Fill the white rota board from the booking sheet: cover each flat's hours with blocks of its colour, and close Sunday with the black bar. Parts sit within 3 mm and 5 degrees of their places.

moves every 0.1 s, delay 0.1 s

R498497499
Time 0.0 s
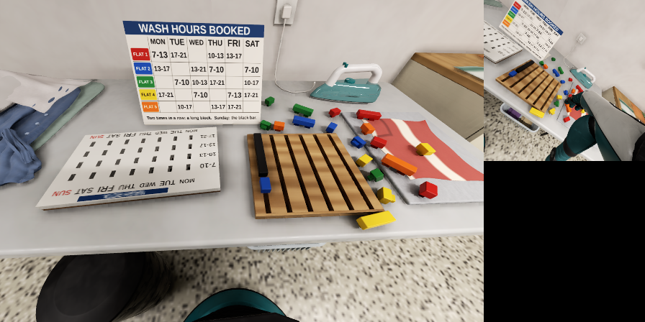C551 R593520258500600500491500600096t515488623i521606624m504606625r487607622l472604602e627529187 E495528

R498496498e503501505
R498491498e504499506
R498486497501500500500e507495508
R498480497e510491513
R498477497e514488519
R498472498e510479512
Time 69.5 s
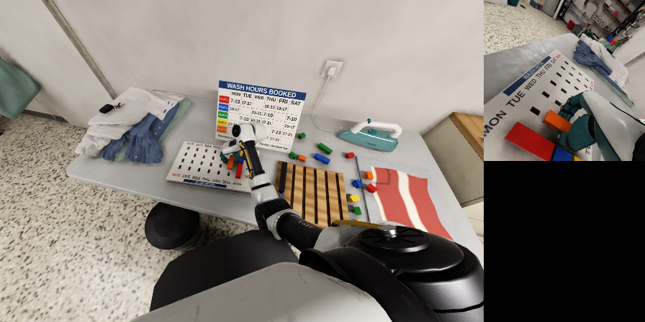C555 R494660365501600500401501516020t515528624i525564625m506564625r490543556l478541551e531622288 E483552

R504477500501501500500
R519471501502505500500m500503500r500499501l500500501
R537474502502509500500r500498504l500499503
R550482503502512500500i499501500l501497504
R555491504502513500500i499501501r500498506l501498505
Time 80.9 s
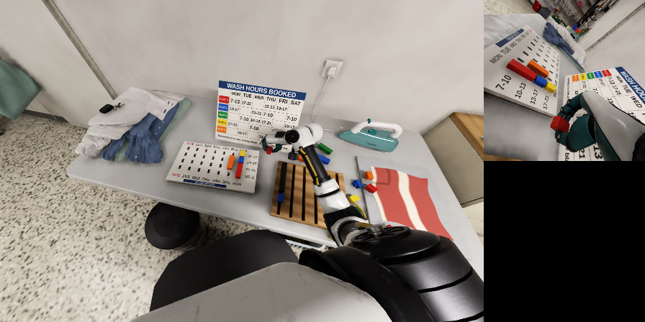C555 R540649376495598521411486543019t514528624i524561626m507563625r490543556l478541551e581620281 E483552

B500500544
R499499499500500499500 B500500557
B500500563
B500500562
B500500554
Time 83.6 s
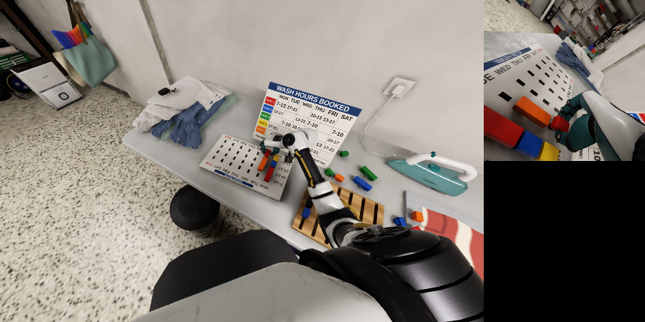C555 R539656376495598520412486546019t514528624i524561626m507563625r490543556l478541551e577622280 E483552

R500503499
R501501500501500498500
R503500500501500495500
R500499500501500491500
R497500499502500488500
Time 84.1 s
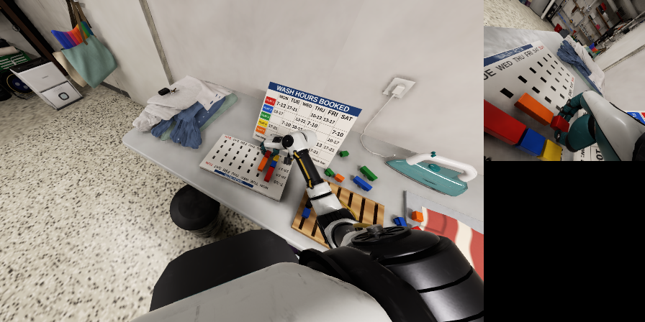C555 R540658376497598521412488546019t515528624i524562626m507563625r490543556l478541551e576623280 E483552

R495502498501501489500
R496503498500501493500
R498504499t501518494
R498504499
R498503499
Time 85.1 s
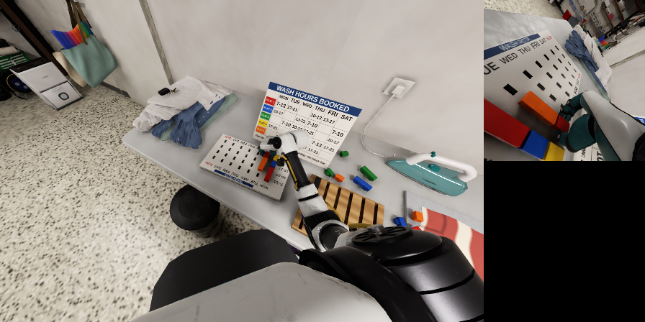C555 R539660376510597522411499546019t515528624i524562626m507563626r490543556l478541551e568626280 E483552

hold
R500498499t502513497i499493498m500495498
Rt501504499i500498499m500499499
R500497499t500499500i500501500m500501500
R499495499t500497500i500503500m500503500
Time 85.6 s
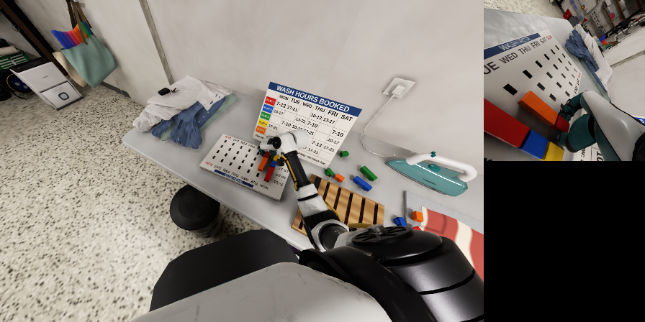C555 R539660376511597521411500546020t515527624i525562626m507563625r490543556l478541551e567626280 E483552

R500486499t500495500i500506500m500506500
R503475499500501500500t500495500i500508500m500506500r500500503l500499504
R515466499500505500500t500498500i499505500r500497506l500499503
R530465499500510500500t500501500m500501500r500498504l501497504
R544472499500515499500r500498506l501499504
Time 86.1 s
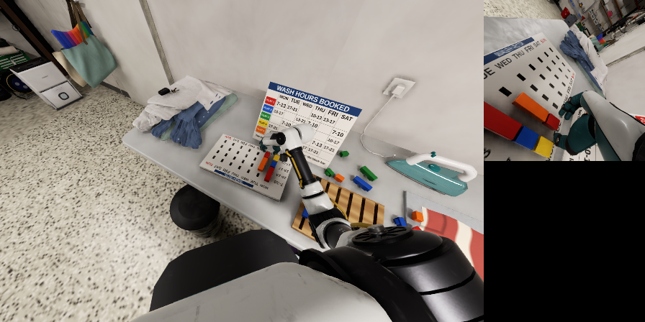C555 R543651376512597521413500550033t515522624i524570626m507570626r490541560l478540554e571624281 E483552

R552481498499518499500l501499504
R556490498499519499500r500500504
R557495499499519499500r500500502l500500502
R557497499499519499500
R555498499499519499500
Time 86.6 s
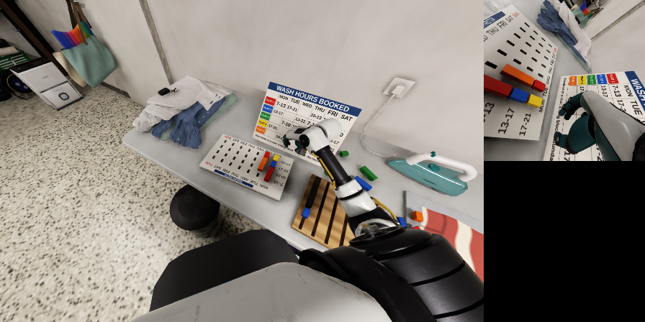C555 R566645376518597515430502571031t515524624i524570626m507570626r490540565l479539559e595613277 E483552

R546498499499516499500
R535499499499512499500
R519498499500507499500
hold
hold
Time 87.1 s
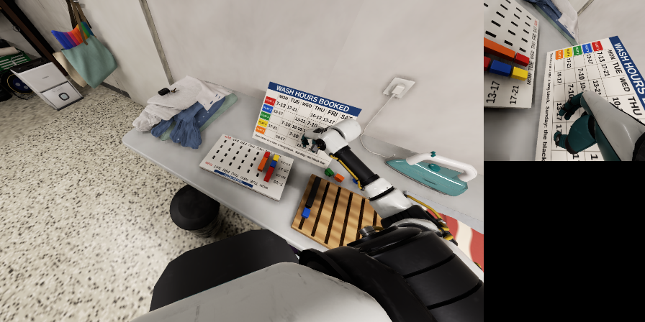C555 R587644376522597509450504586031t515524624i524570626m507570626r490540566l479539559e609601274 E483552

hold
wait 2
B500500499
B500500490
B500500475
R500498499 B500500465
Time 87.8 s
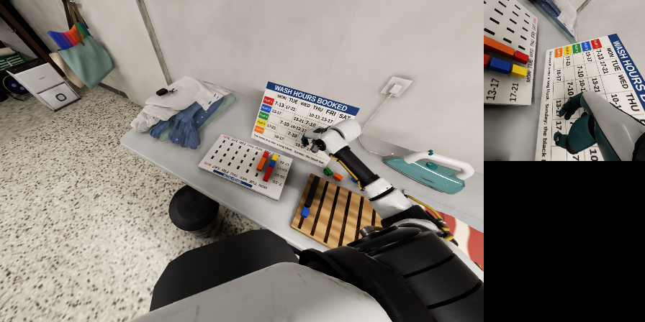C555 R587644376523597509450504586031t515524624i524570626m507570626r490540566l479539559e609601275 E483552

B500500468
B500500482
hold
hold
hold
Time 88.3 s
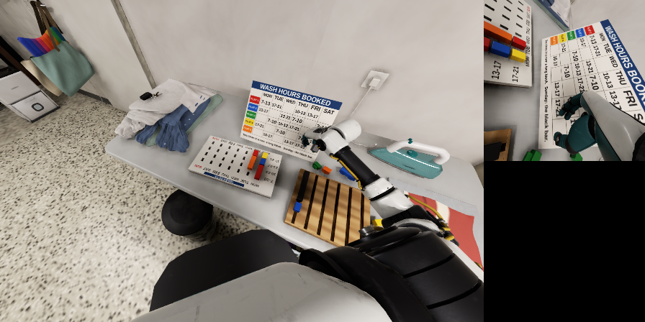C555 R587644376523597509450504586031t515524624i524570626m507570626r490540566l479539559e609601274 E483552

hold
hold
R509495496499500496500
R519491493497500492500
R531491488495500487500
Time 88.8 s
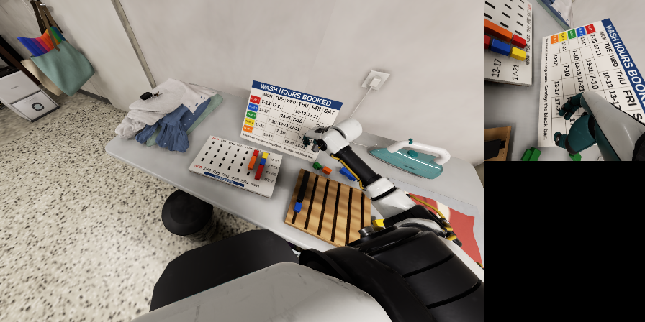C555 R589643375526596508450506586031t515524624i524570626m507570626r490540566l479539559e610600274 E483552

R539493485494500484500
R545496482493500481500
R545497481493500481500
R545498481492500481500
R545499481492500481500
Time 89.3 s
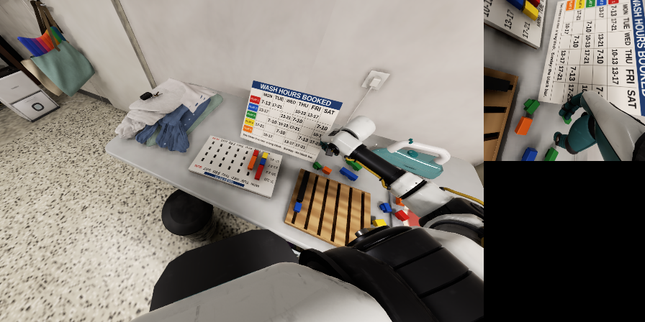C555 R611641367552585499455529584031t515524624i524570626m507570626r490540566l479539559e619586272 E483552

R545500480491499481500
R544500480491499482500
R543500480491499482500
R543501480491499482500
R543501480491499482500
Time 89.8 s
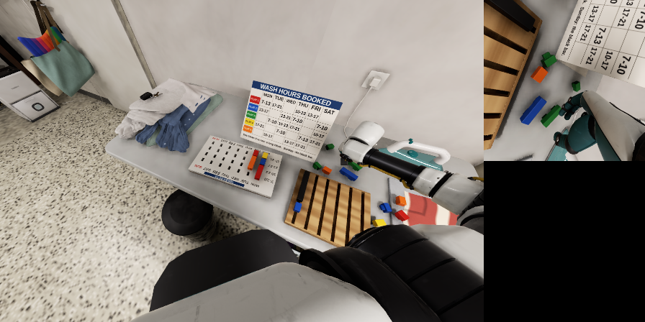C555 R632642359574567489465551579031t515524624i524570626m507570626r490540566l479539559e625571272 E483552

R544502480490500482500
R544502480490500482500
R543502481490500483500
R547495483491502484500
R547492486493504488500
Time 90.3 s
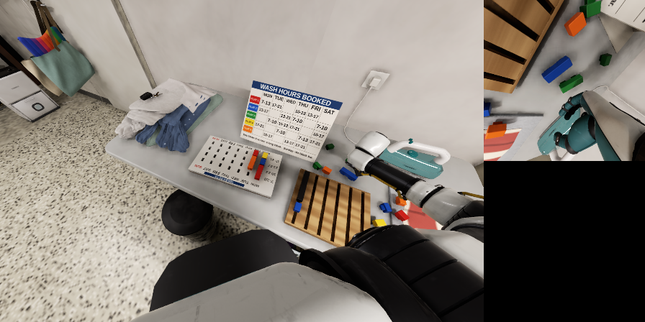C555 R657642349591537481485572567031t515524624i523570626m507570626r490540566l479539559e623580268 E483552

R532496497499506498500
R514505508505507508500
R497509517510507514500
R488508520512506515500
R482504523512504515500
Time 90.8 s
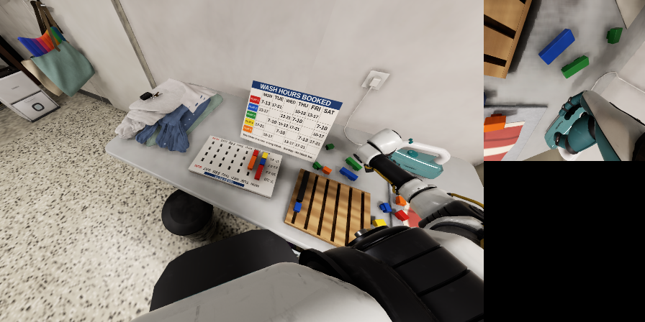C555 R668643350587540472489571570031t515524624i523570626m507570626r490540566l479539559e619587271 E483552

R479501524512504516500
R477498526512503516500
R475498527513503516500
R473499528513503516500
R472499529512503516500
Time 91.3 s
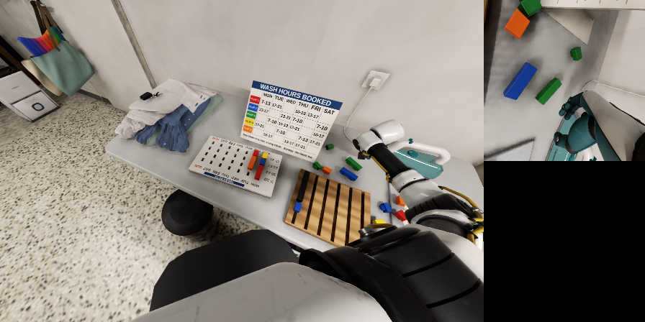C555 R656646364569570479477548585031t515524624i523570626m507570626r490540566l479539559e616589276 E483552

R470499531512503516500
R469500532512503516500
R468501532513502516500
R467501532513502516500
R467502532512502515500
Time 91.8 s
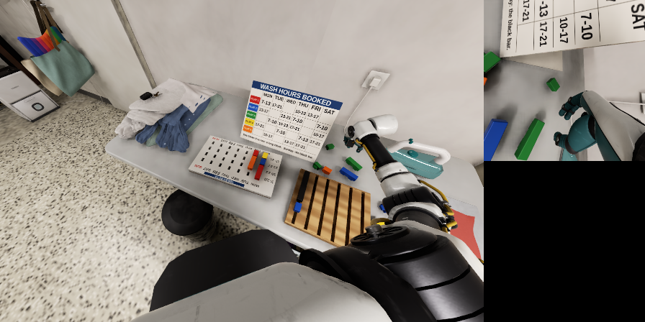C555 R642648379548587491472525593031t515524624i523570626m507570626r490540566l479539559e609594284 E483552

R467504532512502515500
R472506527510501512500
R478507520508501510500
R488504510
hold
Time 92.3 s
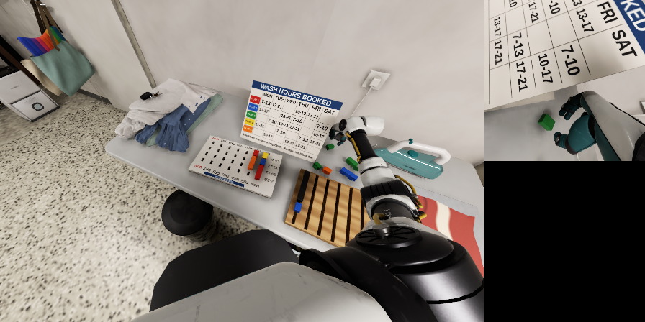C555 R626652394525597506472501596031t515524624i523570626m507570626r490540566l479539559e600599291 E483552

R499497499501500500500
hold
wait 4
R500497498
hold
hold
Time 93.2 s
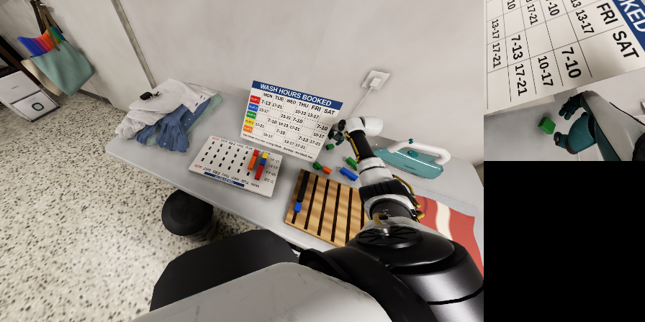C555 R626652395525597507472500596031t515524624i523570626m507570626r490540566l479539559e600599292 E483552

R499498498
hold
R500491499t500498500i500501500m500501500
R501480502
R506470508
R512467517
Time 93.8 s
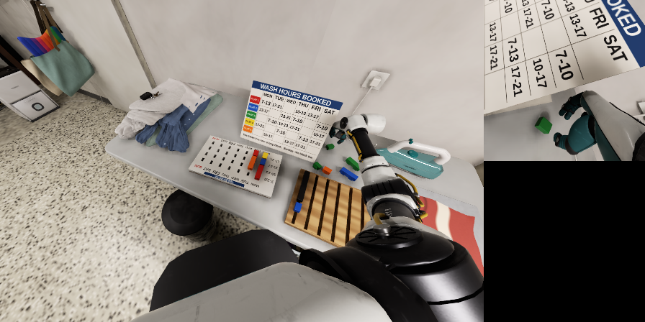C555 R626648396525597507472500596033t515522624i524571626m507571626r490540566l479539559e601598292 E483552

R515473521
R513482521
R511489517
R508493512
R503496505
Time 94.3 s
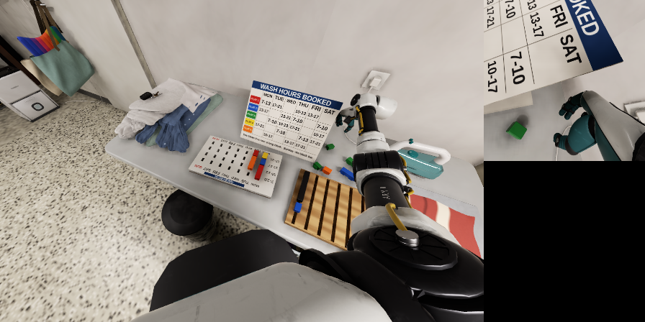C555 R633638405524597507472500596034t515522624i524571626m507571626r490540566l479539559e593588308 E483552

R498500498
R494503492
R491505486500501500500
R487510481
R484517476
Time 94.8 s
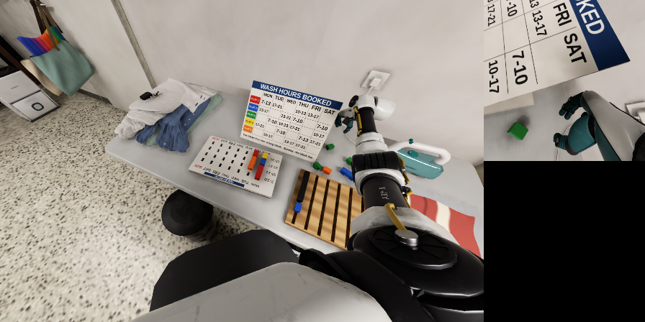C555 R632640404525597507472500596034t515522624i524571626m507571626r490540566l479539559e592588307 E483552

R483525476
R485532480
R489535486
R494533492
R498527496
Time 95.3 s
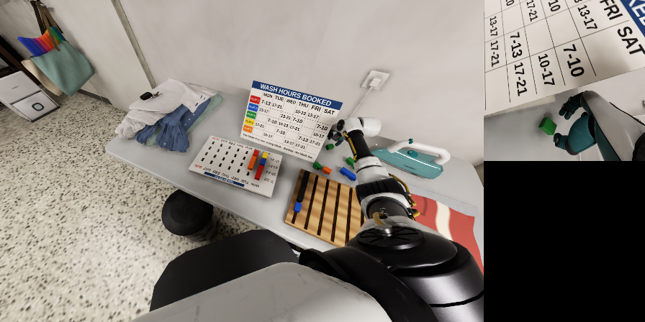C555 R625655395525597507472500596034t515522624i524571626m507571626r490540566l479539559e598600293 E483552

R499519498
R499511499
R499504498
hold
hold
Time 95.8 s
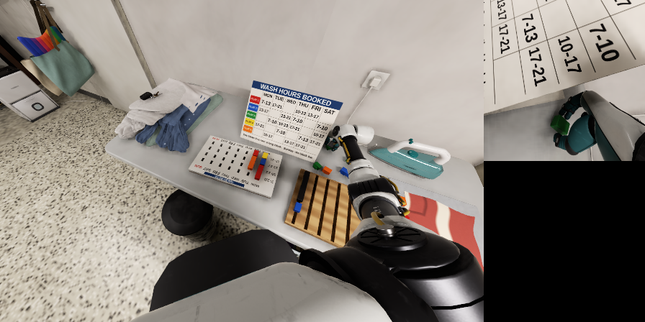C555 R625663395525597507472500596034t515522624i524571626m507571626r490540566l479539559e594602295 E483552

hold
Rt500506500i500493500m499494500
hold
Ri500493500m500494500
Rt500505500i500493500m500494500
Rt500499500i500493500m500494500
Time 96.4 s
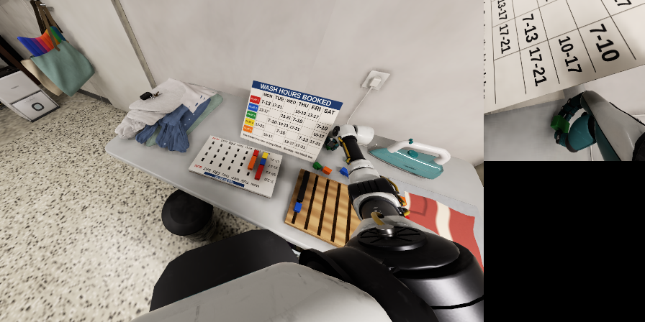C555 R625663395525597507472500596023t515527624i524565626m506565626r490540566l479539559e594602295 E483552

Rt500502499i500497499m500499499
Rt501509498i499496498m500498498r500500499l500500499
Rt502518495i499495497m500496497r500500497l501500497
Rt502520494i499492497m500493497
Rt502518495i499491497r500500497l501501497
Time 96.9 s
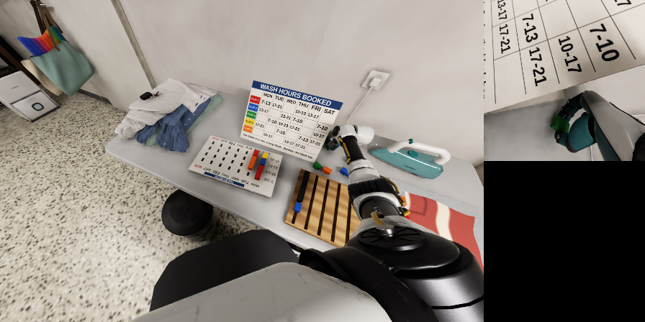C555 R625663395525597507472500596019t515528624i524562626m506563625r490540564l479539558e594602295 E483552

Ri498490497m499492497r500500497l501500497
Rl500500498
Rr500500497l500500498
hold
R499491499r500501497l500501498
